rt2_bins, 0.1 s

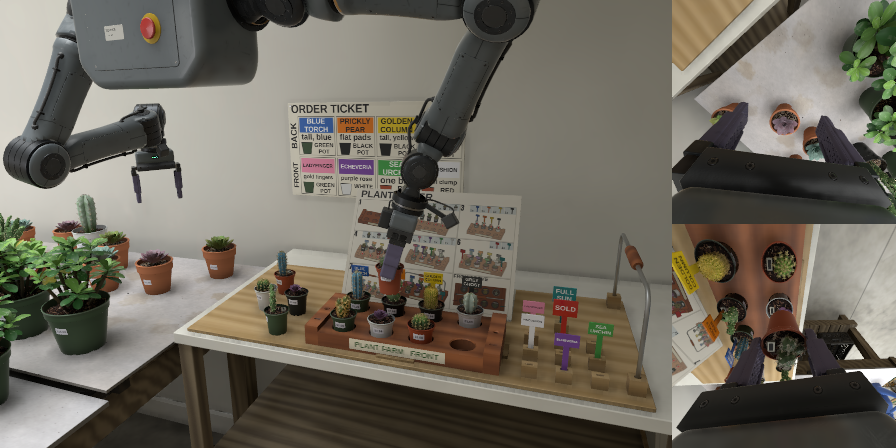R 187 -353 193, -10 26 -96, -93 -36 0, 56. L 213 346 272, 0 0 -100, -82 58 0, 94. Base. Camera -712 -786 567, 82 51 -27, 52 -85 -3

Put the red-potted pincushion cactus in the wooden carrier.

0 132 109 128 127 129 130 114 128 128 128 128 128 128 0 128 128 128
